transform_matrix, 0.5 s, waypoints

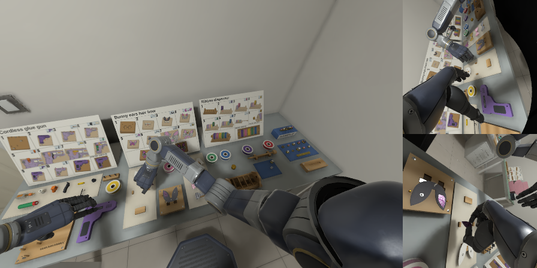R 436 152 60, 27 27 -92, -84 53 -9, 4, tips 18 33 106, 18 60 108, 7 45 66, -10 42 58, -21 41 53. L 310 354 179, 27 17 -95, -43 90 4, 96, tips 15 12 123, 21 -106 124, 4 -106 125, -13 -107 122, -28 -104 102. Base. Camera 110 -19 688, 66 -18 -73, -26 -96 0
right matrix: -0.466 -0.843 0.269 0.436 -0.804 0.531 0.270 0.152 -0.370 -0.091 -0.924 0.060; gripper: 0.004; thumb: 0.018 0.033 0.106; index: 0.018 0.060 0.108; middle: 0.007 0.045 0.066; ring: -0.010 0.042 0.058; little: -0.021 0.041 0.053
left matrix: -0.860 -0.434 0.267 0.310 -0.402 0.900 0.170 0.354 -0.314 0.039 -0.949 0.179; gripper: 0.096; thumb: 0.015 0.012 0.123; index: 0.021 -0.106 0.124; middle: 0.004 -0.106 0.125; ring: -0.013 -0.107 0.122; little: -0.028 -0.104 0.102
base: 0.000 0.000 0.000

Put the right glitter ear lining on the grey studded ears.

right matrix: 0.305 -0.930 0.203 0.403 -0.942 -0.264 0.208 0.095 -0.140 -0.255 -0.957 0.060; gripper: 0.000; thumb: 0.018 0.035 0.104; index: 0.018 0.055 0.106; ring: -0.011 0.042 0.058; little: -0.021 0.041 0.052
left matrix: -0.860 -0.434 0.267 0.310 -0.402 0.900 0.171 0.354 -0.314 0.039 -0.948 0.179
